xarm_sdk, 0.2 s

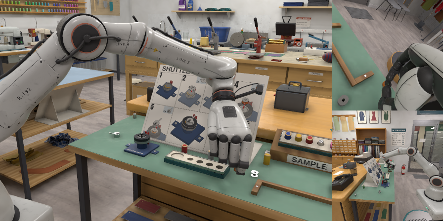R 416 -534 48, -4 -7 -100, -94 -34 7, 4, tips 24 47 154, 26 83 156, 9 64 89, -14 60 80, -31 60 72. Camera -317 -595 447, 89 33 -31, 35 -94 2
arm.set_servo_cartesian([416.0, -533.6, 47.7, 176.2, -3.0, -69.8])
arm.set_gripper_position(28)
arm.move_thumb(24.2, 47.5, 154.1)
arm.move_index(25.6, 82.6, 156.1)
arm.move_middle(9.1, 63.8, 89.5)
arm.move_ring(-14.2, 60.2, 79.7)
arm.move_little(-31.1, 59.6, 72.2)

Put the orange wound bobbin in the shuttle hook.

arm.set_servo_cartesian([418.9, -517.4, 72.2, 179.6, -9.7, -68.5])
arm.set_gripper_position(0)
arm.move_thumb(25.3, 54.0, 151.5)
arm.move_index(26.5, 75.9, 153.2)
arm.move_middle(9.2, 63.7, 89.5)
arm.move_ring(-14.5, 60.5, 79.5)
arm.move_little(-30.7, 59.8, 71.9)
